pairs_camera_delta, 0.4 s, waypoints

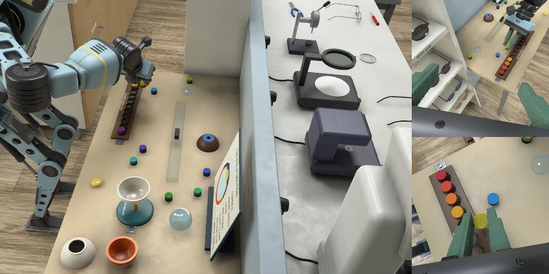R -208 -188 1450, 11 26 96, 95 25 -18, 20. L -255 -602 1499, 41 91 -9, -91 40 -14, 110. Base. Camera 1781, 7 -74 -67

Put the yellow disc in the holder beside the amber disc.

R: position x=-33 y=-2 z=+13 rotation rx=+0.9 ry=-5.4 rz=-4.6 grip=-8 | L: position x=+0 y=+0 z=+0 | base forward=+0 left=+0 turn_left=+0.0
